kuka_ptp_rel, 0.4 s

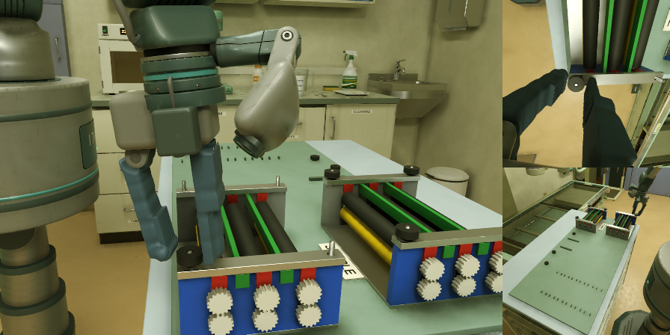R joints 63 53 86 7 37 41, 339 -570 120, 10 -4 -99, 94 -33 11, 30. Torso joints 283. Base. Camera 296 -905 296, 24 93 -28, 97 -25 1

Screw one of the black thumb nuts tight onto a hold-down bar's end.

PTP_REL {A1 0.28, A2 1.03, A3 -2.21, A4 1.34, A5 6.10, A6 -50.54}
